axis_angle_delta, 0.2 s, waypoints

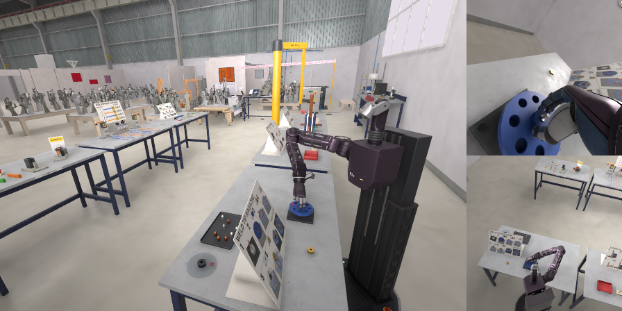R 391 -69 66, 0 0 -100, 41 91 0, 24, tips 13 21 104, 20 59 106, 5 58 105, -8 35 47, -18 35 43. Base. Camera 973 833 743, -22 -91 -35, -97 25 -4

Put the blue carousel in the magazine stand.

position: 0.0 0.1 -0.5; rotation: -0.04 -0.98 -0.19 0.1; gripper: 1.0; thumb: 0.2 2.0 -0.6; index: -0.2 -1.1 -0.3; middle: 0.0 -0.9 -0.3; ring: 0.0 0.0 0.0; little: 0.0 0.0 0.0
base: 0.0 0.0 0.0
